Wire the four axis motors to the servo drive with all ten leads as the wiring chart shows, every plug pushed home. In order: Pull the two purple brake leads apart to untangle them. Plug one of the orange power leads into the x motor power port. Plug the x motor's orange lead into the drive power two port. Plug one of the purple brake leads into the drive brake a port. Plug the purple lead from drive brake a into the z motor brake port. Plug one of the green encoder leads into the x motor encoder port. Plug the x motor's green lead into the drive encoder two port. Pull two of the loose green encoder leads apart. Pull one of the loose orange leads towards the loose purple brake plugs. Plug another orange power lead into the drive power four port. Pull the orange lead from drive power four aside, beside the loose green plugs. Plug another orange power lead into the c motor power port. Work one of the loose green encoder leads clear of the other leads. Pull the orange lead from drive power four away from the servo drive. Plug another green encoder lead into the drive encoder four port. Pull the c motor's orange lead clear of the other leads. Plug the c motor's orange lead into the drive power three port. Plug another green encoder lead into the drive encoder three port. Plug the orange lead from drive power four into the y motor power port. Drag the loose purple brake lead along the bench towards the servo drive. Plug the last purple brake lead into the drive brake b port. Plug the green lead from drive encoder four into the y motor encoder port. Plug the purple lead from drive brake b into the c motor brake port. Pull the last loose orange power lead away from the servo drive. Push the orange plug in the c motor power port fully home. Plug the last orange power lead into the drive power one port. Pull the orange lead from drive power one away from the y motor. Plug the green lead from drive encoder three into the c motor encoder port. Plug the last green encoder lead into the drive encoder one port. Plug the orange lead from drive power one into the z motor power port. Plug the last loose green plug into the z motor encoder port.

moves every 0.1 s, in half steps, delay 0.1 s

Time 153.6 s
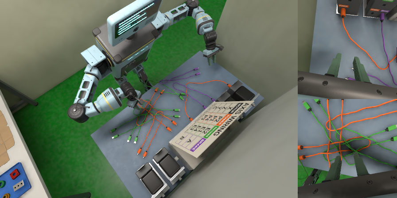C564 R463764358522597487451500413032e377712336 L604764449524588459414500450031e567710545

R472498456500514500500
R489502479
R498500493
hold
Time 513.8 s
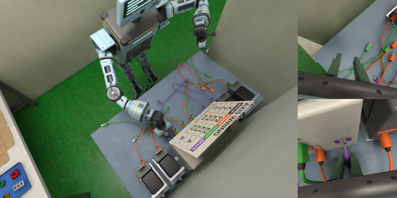C564 R515790313533586462424500435016e430732372 L596759476541591490474500403031e586705558

R506500491
R507500489
R508500492
R508498492499500498500
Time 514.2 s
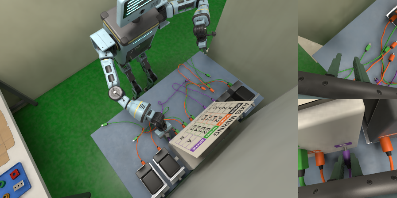C564 R516790311532587462424500435016e433732373 L595759476541591490474500403031e586705558

R511500490
R511500488
R511500488
R512500486497500497500
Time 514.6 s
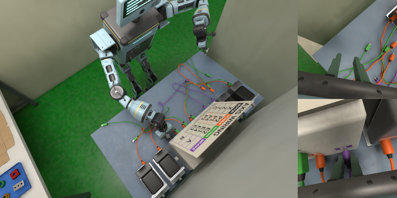C564 R517790310532587462424500435016e436732374 L595759476541591489474500403031e586705558

R512500486
R511500490
R508500492
hold
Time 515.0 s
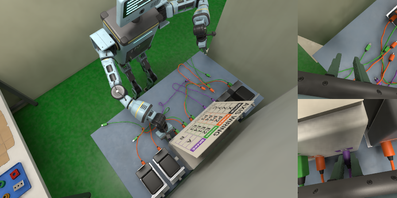C564 R518790310533586462424500435016e437732374 L595759476541591489474500403031e586705558

hold
R506500493
R503500497497500497515
R502500499
R500502502
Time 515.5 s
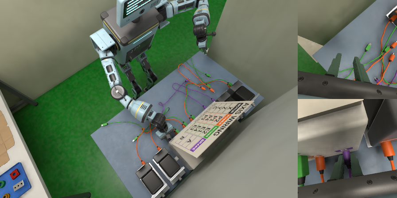C564 R518790310533586461424500435022e436732374 L595759476541591490474500403031e586705558

R495502503
R495496503
R494486507
R488472514
